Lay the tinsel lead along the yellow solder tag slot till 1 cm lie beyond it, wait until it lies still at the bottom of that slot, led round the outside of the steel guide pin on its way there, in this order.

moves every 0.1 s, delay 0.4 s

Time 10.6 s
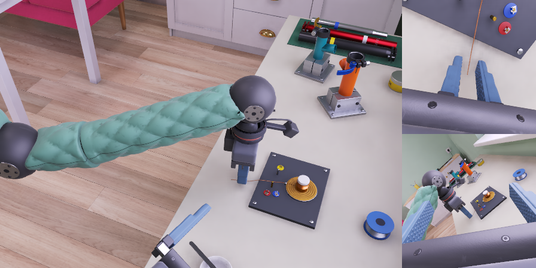C544 R511620322562507578569542442110e386649198 L521674396500600500479500402021e399653396

L499504500
L499498500
hold
hold
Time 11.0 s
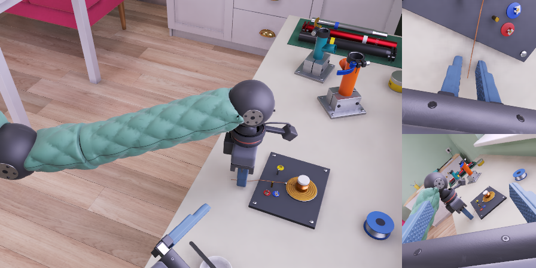C544 R511620322562507578569542442110e386649198 L521677396500600500479500402021e399653395

hold
hold
hold
L499500501
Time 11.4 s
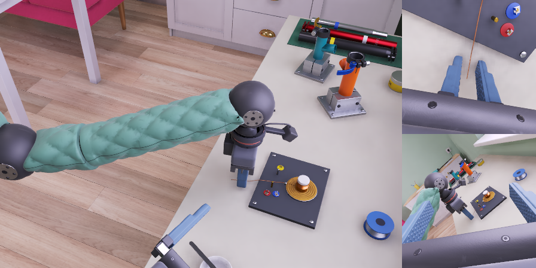C544 R511620322562507578569542442110e386649198 L521677396500600500479500402021e399653395

L499502501500500500479
hold
hold
hold
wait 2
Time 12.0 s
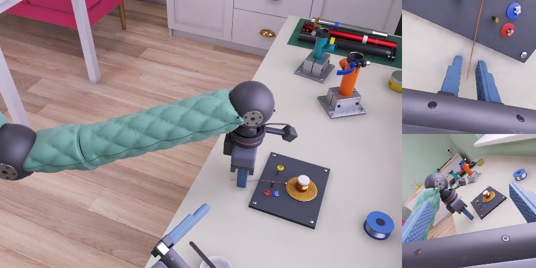C544 R511620322562507578570542442110e386649198 L521677396500600500479500402021e399653395

hold
hold
hold
hold
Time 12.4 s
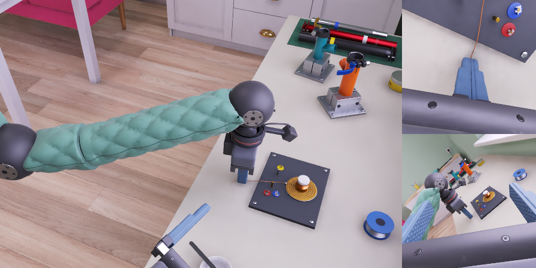C544 R511620322562507578570542442110e386649198 L521677396500600500479500402000e399653395

L498498501
L497493501
L498487501
L499483500
L500482500
L500484500
L500490501
hold
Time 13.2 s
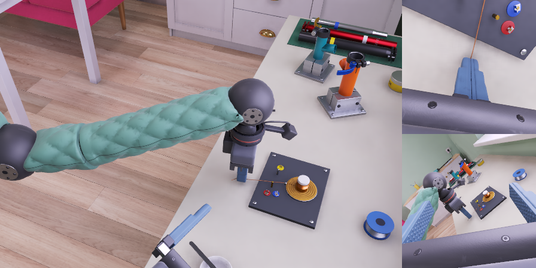C544 R511620322562507578569542442110e386649198 L521675396500600500479500402000e399653395

hold
hold
hold
hold
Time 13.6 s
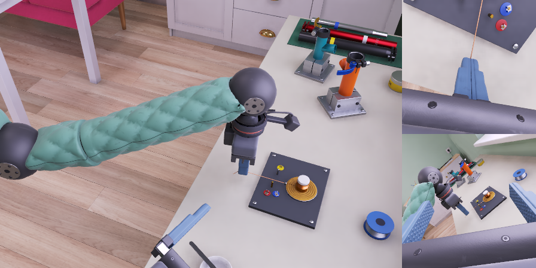C544 R511620322562507578569542442110e386649198 L521669396500600500479500402000e401652395

hold
hold
hold
hold
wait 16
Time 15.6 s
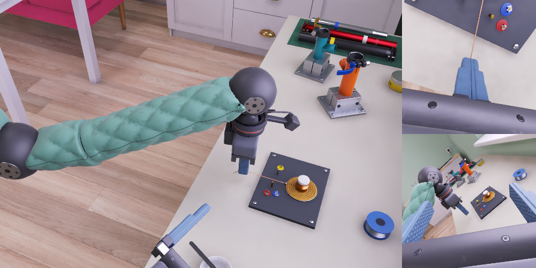C544 R511620322562507578569542442110e386649198 L521669396500600500479500402000e400652395

hold
hold
hold
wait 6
L500498506500507500500
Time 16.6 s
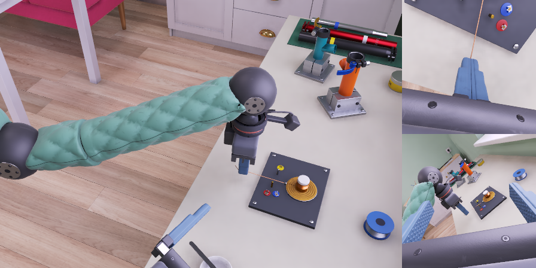C544 R511620322562507578569542442110e386649198 L521669396500600500479500402000e401652395

L503498512500516500500e506494521
L507498520500525500500e510491533
L510499524500532500500e512487537
L514499524499534500500e515483536
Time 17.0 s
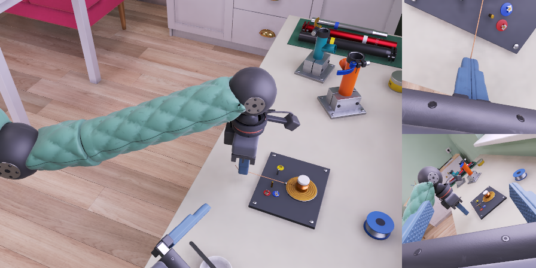C544 R511620322562507578569542442110e386649198 L521669396500600500479500402000e400652395

L517498522499535500500
L519497519499535499500
L520497515500535499500
L519498512500536500500
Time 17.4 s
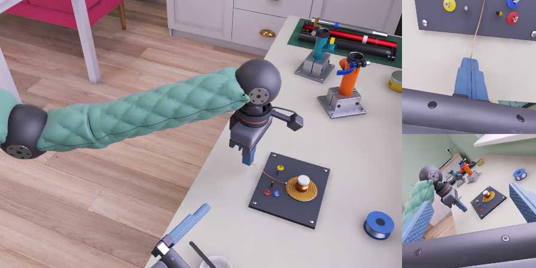C544 R511620322562507578569542442110e386649198 L525670404500600501443500418000e403650407

L517498508500536500500
L517498505499535499500e519476517
L517497502499536499500
L517498500500535500500
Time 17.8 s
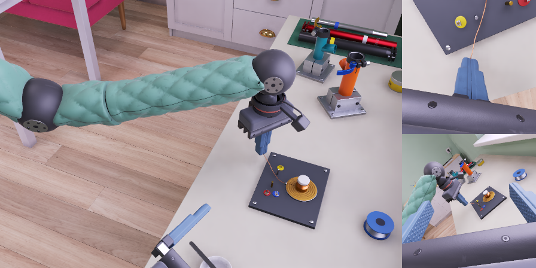C544 R511620322562507578569542442110e386649198 L533669411500600501410500456000e409642419

L516498498500534500500
L515497496500531500500
L511498496499525499500
L507498496499518499500
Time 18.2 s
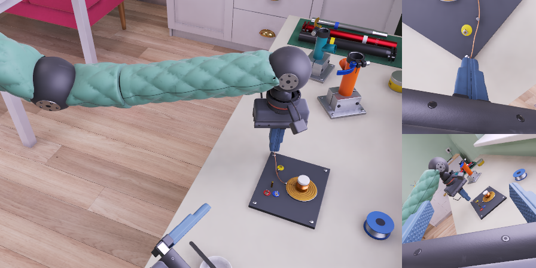C544 R511620322562507578569542442110e386649198 L541669413500600500400500506000e415633427

L504498498500512500500
L502498498500506500500
hold
hold
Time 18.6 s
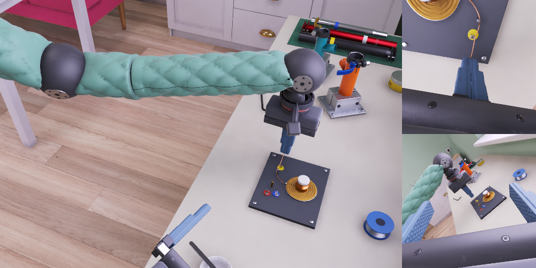C544 R511620322562507578569542442110e385648198 L547669412500600500412500548000e422625429

L498498501
hold
hold
hold
hold
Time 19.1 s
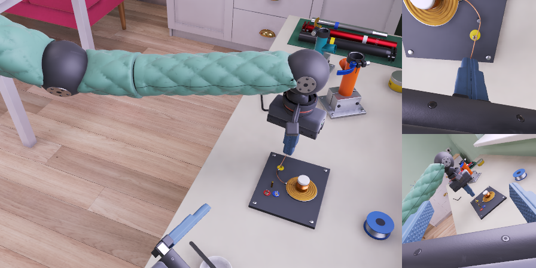C544 R511620322562507578569542442110e385648198 L548669411500600500415500553000e423624429

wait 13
L499498500500501500500
hold
hold
hold
hold
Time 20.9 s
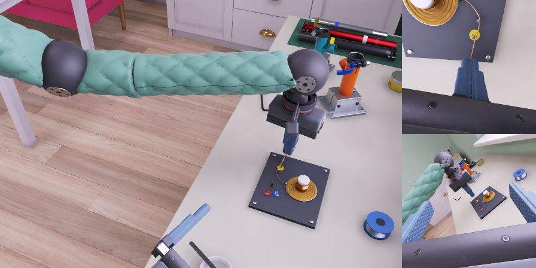C544 R511620322562507578569542442110e385648198 L548669411500600500415500552000e423624429

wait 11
L500500501
L501502502
L500504502
L499505501
L499506501
L499505500
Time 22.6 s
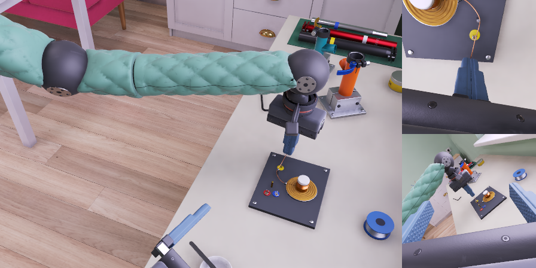C544 R511620322562507578569542442110e385648198 L548670411500600500415500553000e423624429

L499504500
L498503500
L498501500
hold
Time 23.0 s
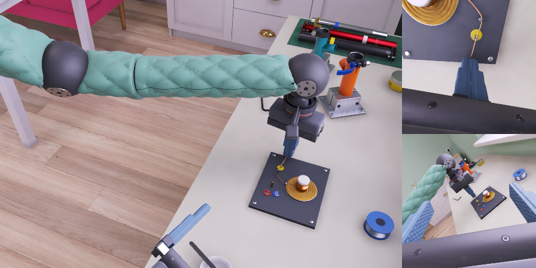C544 R511620322562507578569542442110e385648198 L549673412500600500415500553000e423624428

hold
hold
hold
hold
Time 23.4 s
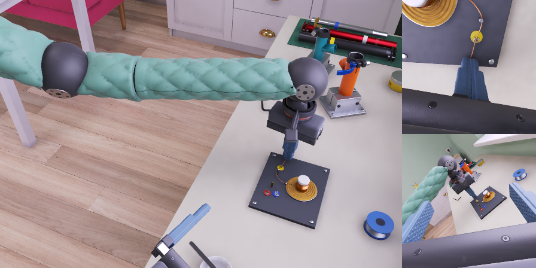C544 R511620322562507578569542442110e385648198 L549674411500600500415500553000e423624428

hold
hold
hold
hold
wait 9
